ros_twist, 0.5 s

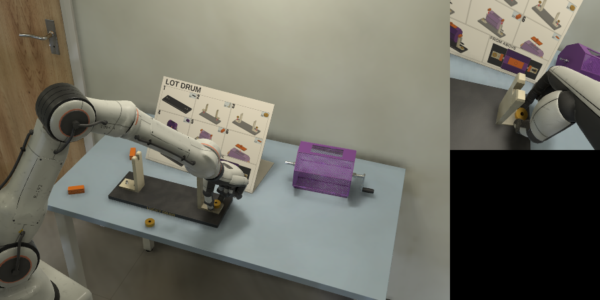R 665 -155 46, -3 14 -99, 99 -11 -5, 14, tips 21 42 176, 22 89 178, 10 64 89, -14 60 80, -31 59 72. Base. Camera -356 -853 1116, 68 45 -58, 56 -83 1

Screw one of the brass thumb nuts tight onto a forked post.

twist: {linear: {x: 0.000, y: 0.000, z: 0.000}, angular: {x: 0.00, y: 0.00, z: 0.00}}
gripper: {position: 0.021}
thumb: {thumb_x: 0.000, thumb_y: -0.012, thumb_z: 0.000}
index: {index_x: 0.000, index_y: 0.010, index_z: 0.000}
middle: {middle_x: -0.002, middle_y: -0.005, middle_z: 0.022}
ring: {ring_x: 0.001, ring_y: -0.004, ring_z: 0.017}
little: {little_x: 0.000, little_y: -0.006, little_z: 0.013}
cmd_vel: {linear: {x: 0.000, y: 0.000}, angular: {z: 0.000}}
